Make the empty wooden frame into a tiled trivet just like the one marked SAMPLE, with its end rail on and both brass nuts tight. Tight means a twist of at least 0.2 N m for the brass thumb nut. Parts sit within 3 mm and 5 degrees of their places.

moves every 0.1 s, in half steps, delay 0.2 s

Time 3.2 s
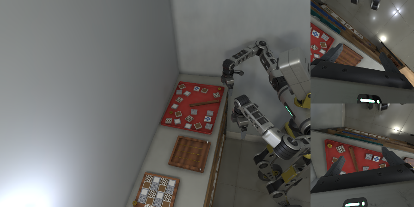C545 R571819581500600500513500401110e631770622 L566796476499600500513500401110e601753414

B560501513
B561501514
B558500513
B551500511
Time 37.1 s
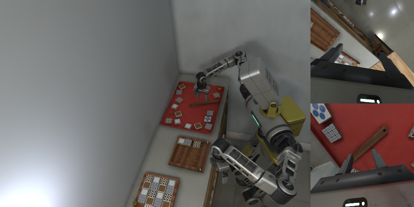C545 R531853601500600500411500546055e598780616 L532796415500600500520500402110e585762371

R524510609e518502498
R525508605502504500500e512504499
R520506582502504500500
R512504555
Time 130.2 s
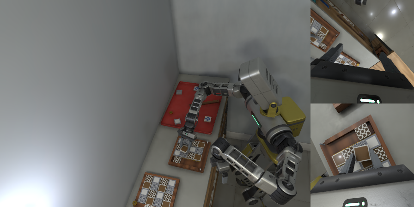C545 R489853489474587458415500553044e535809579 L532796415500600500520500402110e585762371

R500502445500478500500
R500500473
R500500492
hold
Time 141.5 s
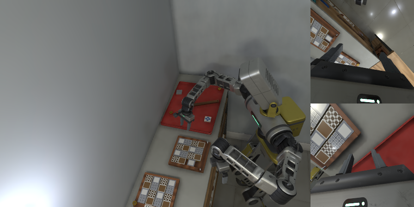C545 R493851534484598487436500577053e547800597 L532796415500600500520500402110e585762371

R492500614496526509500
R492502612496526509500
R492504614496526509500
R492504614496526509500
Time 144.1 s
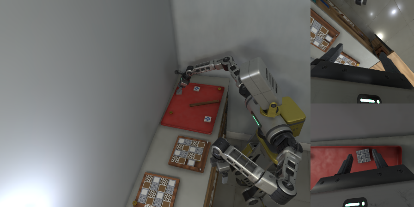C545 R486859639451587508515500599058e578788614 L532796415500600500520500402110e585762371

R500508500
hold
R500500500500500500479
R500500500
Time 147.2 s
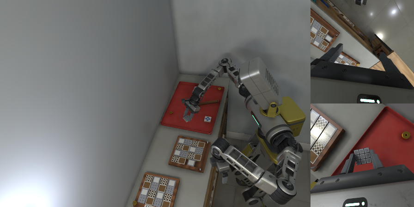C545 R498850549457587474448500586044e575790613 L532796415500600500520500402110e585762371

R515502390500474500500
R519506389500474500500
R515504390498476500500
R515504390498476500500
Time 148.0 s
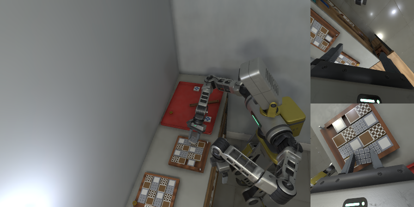C545 R505852502470587460421500561044e547809594 L532796415500600500520500402110e585762371

R517504392500476500500
R516504394498474500500
R515504399498476500500
R513504419500482500500
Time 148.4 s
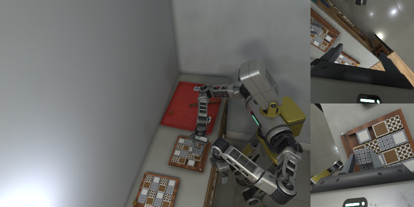C545 R508853479478587455411500545044e535814576 L532796415500600500520500402110e585763371

R509502447500488500500
R505500474
R502500491498498500500
hold
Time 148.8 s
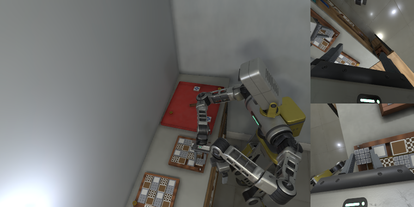C545 R510854464483587453406500534044e530816561 L532796415500600500520500402110e585762371

hold
R500520502510500498500
R500538502515500495500
R500534500511500496500
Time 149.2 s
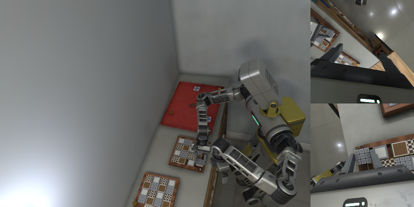C545 R511854463483587453406500534044e529816560 L532796415500600500520500402110e585762371

R496522501
R488510503
R480504504
R482502504493500504500
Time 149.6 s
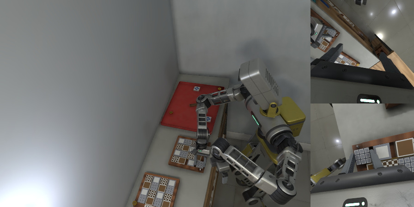C545 R510861464486590459406500533044e529817557 L532796415500600500520500402110e585762371

R488504503485500505510
R494502501487500505505
R498502500
hold
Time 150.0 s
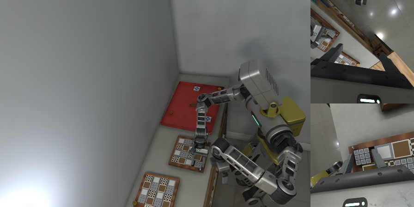C545 R507861464484588454406500533054e530818560 L532796415500600500520500402110e585762371

hold
hold
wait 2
R502498500504500507500
R502496502505500515500
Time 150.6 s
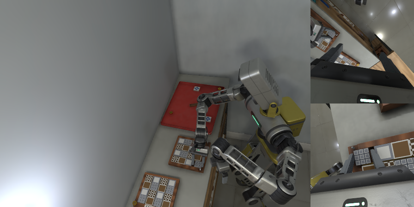C545 R507862464483586453406500533049e531819561 L532796415500600500520500402110e585762371

R502492502507500521500
R502492502509500523500
R502492500506500519500
R500494500505500513500
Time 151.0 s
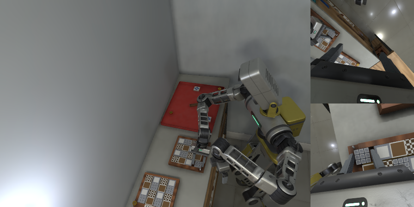C545 R507861465475586455406490533049e531819560 L532796415500600500520500402110e585762371

R491498504
R485498505
R479500509
R481500506
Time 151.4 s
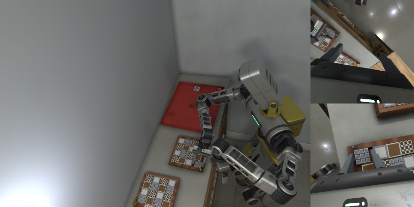C545 R507860465466585459408479533049e530818559 L532796415500600500520500402110e585762371

R489500504
R496500501
R498500500
hold
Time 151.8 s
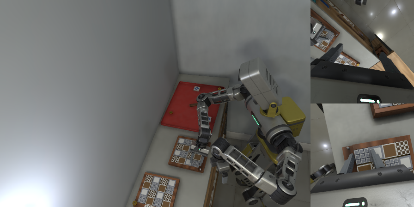C545 R504860466467585459408480533049e530817560 L532796415500600500520500402110e585762371

R500498500
R502482500496500493500
R503464503494502483500
R507462521495506478500
R509470543498512482500
R514482575503518487500e515480558
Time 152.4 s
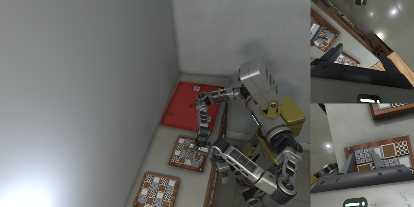C545 R504856466471586457407486534049e529816561 L532796415500600500520500402110e585762371

R516492601509524492497e524478573
R516498613510528492500
R515500617510530492500
R518500619512530491500
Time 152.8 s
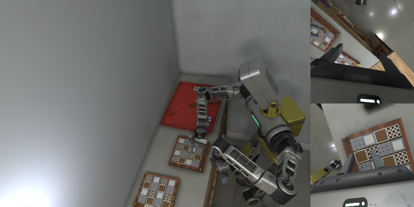C545 R506851481475589462411494545046e532812572 L532796415500600500520500402110e585762371

R518498619512530489500
R517498617510530490500
R520502619510530490497
R519502617508530488497
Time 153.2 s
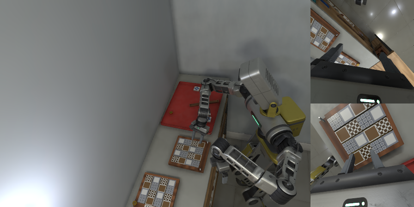C545 R510851506474593474422495563046e542807589 L532796415500600500520500402110e585762371

R519502617508530488500
R519504617508530488500
R519506617508530488500
R519506617506528489500
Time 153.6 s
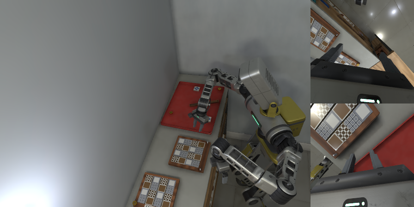C545 R514851531477596485438497578043e557800604 L532796415500600500520500402110e585762371

R519506615505528487500
R521508614505530487500
R521508614505530487497
R521508614503530487500
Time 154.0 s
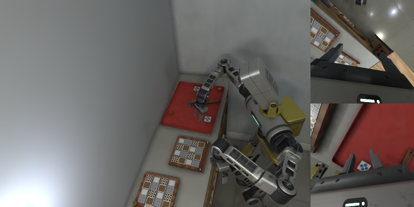C545 R518852556483598494456498590043e574790613 L532796415500600500520500402110e585762371

R521508614501528487500e552470505
R520510612501528487500e544480503
R519510606501528487500
R516508584502522489500
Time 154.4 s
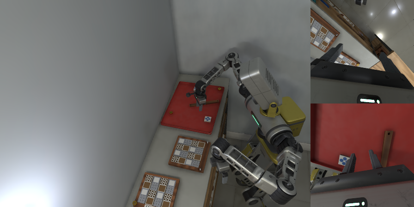C545 R522854580492600499476499597040e587781615 L532796415500600500520500402110e585762371

R511504559501514494500
R504502530501508496500
hold
R500500500
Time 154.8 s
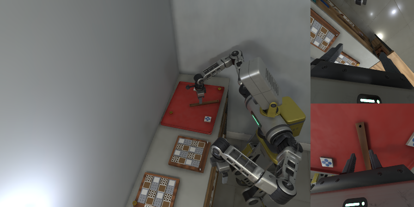C545 R526856598499600499492500600040e593778615 L532796415500600500520500402110e585762371

hold
R500504500
R500522498
R500542498
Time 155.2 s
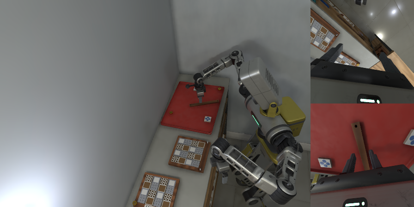C545 R526856599500600500494500600040e592778615 L532796415500600500520500402110e585762371

R500548498
R500540500
R500522500
hold
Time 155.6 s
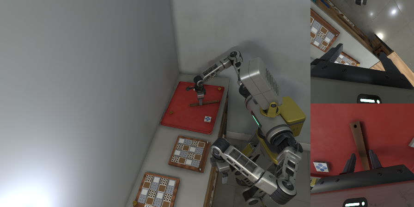C545 R526863599500600500494500600040e590779615 L532796415500600500520500402110e585762371

hold
R500500500500500500476
hold
hold
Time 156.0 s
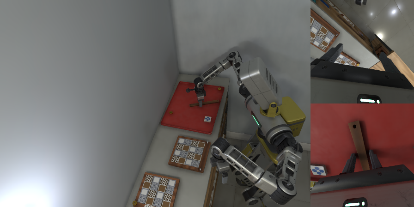C545 R526866599500600500494500600040e589780615 L532796415500600500520500402110e585762371

hold
R500500500500500500491
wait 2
R500472500
R501446494500498500500
R498436474500492500500
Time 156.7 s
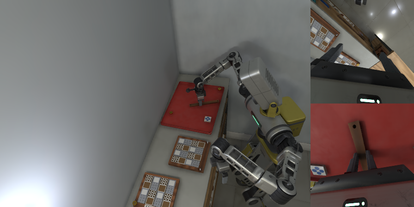C545 R526866599500600500494500600023e589780615 L532796415500600500520500402110e585762371

R498446451500486500500
R494466426500480500500
R492486406500476500500
R490496396500472500500
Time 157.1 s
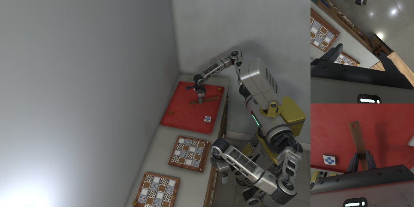C545 R525853592500600500487500599023e591778615 L532796415500600500520500402110e585762371

R491498393500472500500
R491496391500472500500
R491496391500470500500
R491496391498470498500
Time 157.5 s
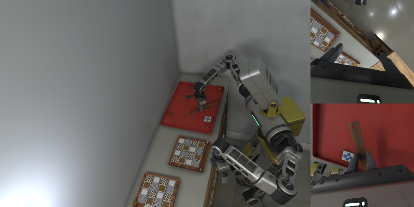C545 R524852570500600501467499594023e581785615 L532796415500600500520500402110e585762371

R491498391498472498500e414550461
R491500393500472500500e409544448
R491500393500472500500e412540441
R491500393500472500500
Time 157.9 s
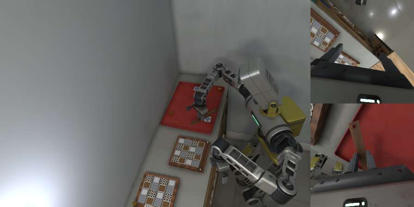C545 R522851547500600500448500585023e564796608 L532796415500600500520500402110e585762371

R491500391500470500500
R493502391500470500500
R493504391498472500500
R491504393498472500500
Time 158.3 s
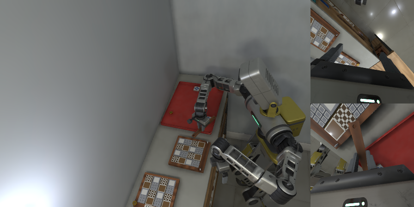C545 R520851527500600501433500574023e545804594 L532796415500600500520500402110e585762371

R491504393498472500500
R491504393500472500500
R491506393500470500500
R491504393498470500500
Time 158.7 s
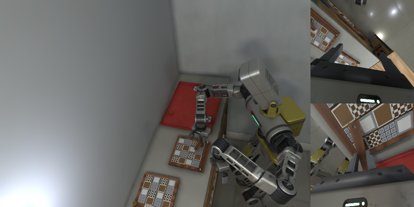C545 R518852501500600500417500556023e532809573 L532796415500600500520500402110e585762371

R492504399498474502500
R493504422498480502500
R497504447500486500500
R497502476
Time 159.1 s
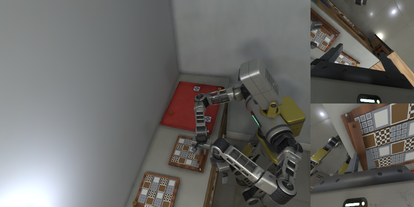C545 R517853479500600501407500538023e525810552 L532796415500600500520500402110e585762371

R498500492
hold
hold
R500502500
R500506502
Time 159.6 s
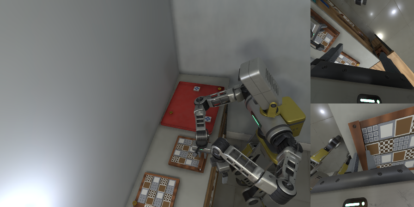C545 R516854474500600500406500534023e524809545 L532796415500600500520500402110e585762371

R500510502
R500512500
R500512500
R500512500
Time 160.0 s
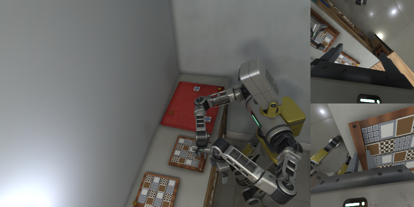C545 R516855474500600500406500534023e525810545 L532796415500600500520500402110e585762371

R500512500
R500512500
R500512500
R500512500
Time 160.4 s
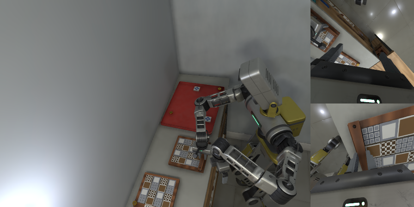C545 R516857474500600500406500534023e525811545 L532796415500600500520500402110e585762371

R500512500500500500510
R500508500500500500507
hold
hold
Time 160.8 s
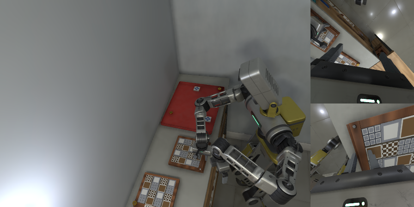C545 R516860474500600500406500534033e525812545 L532796415500600500520500402110e585762371

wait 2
R500476502
R501456506
R504460526500498500500
R509478553500498500503
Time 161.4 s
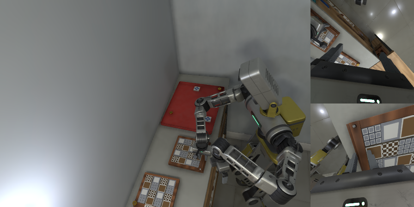C545 R516859474500600501406500534030e525812545 L532796415500600500520500402110e585762371

R513488581500498500500
R518494601500496500500
R518498611
R520498612
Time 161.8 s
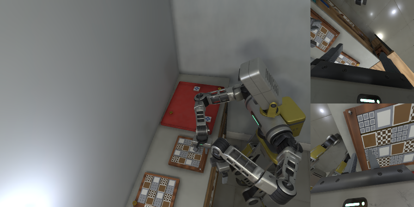C545 R518853485500600500406500533033e526809555 L532796415500600500520500402110e585762371

R520498612502496498500
R520498612502496498503
R520498612500496500500
R520498610500496500500
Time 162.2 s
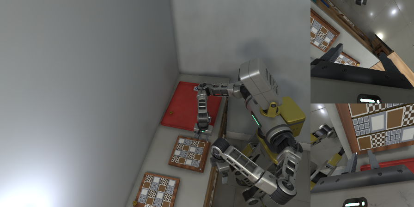C545 R522852508500600500405500531033e534807579 L532796415500600500520500402110e585762371

R524498609
R526498609502498498503
R528500611502496500500
R530502610500496500500
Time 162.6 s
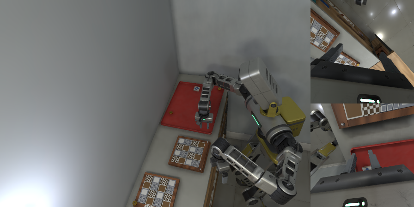C545 R526851532500600500404500528036e551801600 L532796415500600500520500402110e585762371

R532500608500496500500
R535500607500498500503
R537502606500498500500
R539504606500496500500e614440506
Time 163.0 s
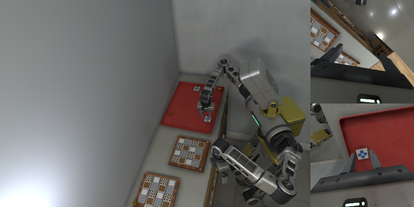C545 R533851555500600500403500525039e575789613 L532796415500600500520500402110e585762371

R541506606
R545504605502498500500
R547504604502496498500
R549506602500496498504
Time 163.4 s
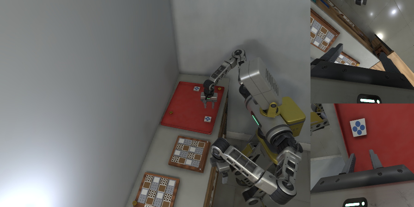C545 R541852578499600499403499523042e599776615 L532796415500600500520500402110e585763371

R549508602500496500500e565474478
R551508602e559484479
R550506600500496500500e549490481
R550506600e535494484
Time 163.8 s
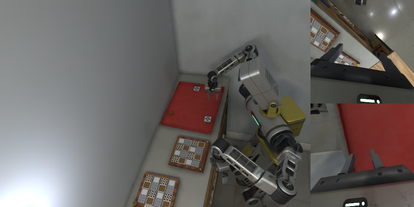C545 R551853600500600500402500521046e615767610 L532796415500600500520500402110e585762371

R550506600502496500500e530500487
R547506594502496500503e521508493
R536506574
R526504552500498500500
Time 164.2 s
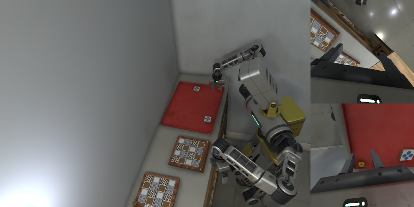C545 R562855621500600500402500519046e624766607 L532796415500600500520500402110e585762371

R514502526
hold
hold
hold
